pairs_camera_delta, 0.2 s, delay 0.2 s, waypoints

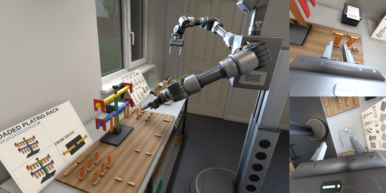R 266 -376 1495, -18 98 1, -90 -17 40, 76. L -5 85 1286, -77 42 48, 37 -32 87, 31. Base. Camera 654, 1 -93 -36

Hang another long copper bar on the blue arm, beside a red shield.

R: position x=+0 y=+0 z=+0 rotation rx=-0.1 ry=+0.0 rz=-0.2 | L: position x=-10 y=+7 z=+8 rotation rx=-0.1 ry=+0.3 rz=-0.5 grip=+10 | base forward=+0 left=+0 turn_left=+0.0
